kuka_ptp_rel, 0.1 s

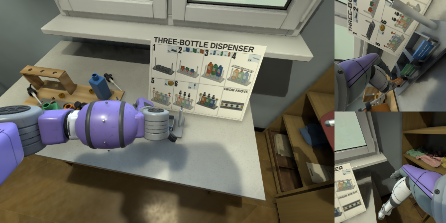R joints 70 112 -76 124 -149 18 -59, 411 -436 243, 44 45 -78, 71 -70 0, 96, tips 15 -12 123, 21 106 124, 4 106 125, -13 107 122. L joints 76 29 -91 109 6 -104 62, 467 137 78, 8 59 -80, -100 8 -4, 9, tips 15 -29 124, 15 -64 126, 6 -43 75, -10 -41 66. Torso joints 457. Base. Head 3 54. Camera 147 4 573, 58 3 -81, 5 -100 0

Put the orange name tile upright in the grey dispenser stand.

L: PTP_REL {A1 -0.42, A2 -0.15, A3 -0.21, A4 -0.70, A5 -0.43, A6 0.55, A7 0.26}
L: GRIP(9.2)
